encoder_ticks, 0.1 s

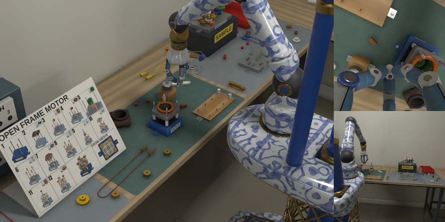R joints -9 27 -9 108 5 46 -87, 500 15 172, 0 -1 -100, 9 100 0, 7, tips 0 -11 146, 11 6 146, -9 5 146. Torso joints 580. Base. Camera -449 1295 1257, 49 -62 -61, -79 -62 0
1940,2356,1944,3274,2110,2566,1055,7,0,-11,146,11,6,146,-9,5,146,580,0,0,2048

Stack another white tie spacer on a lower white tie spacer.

1904,2380,1978,3219,2095,2598,1039,0,0,-3,142,-1,-2,139,1,1,140,580,0,0,2048
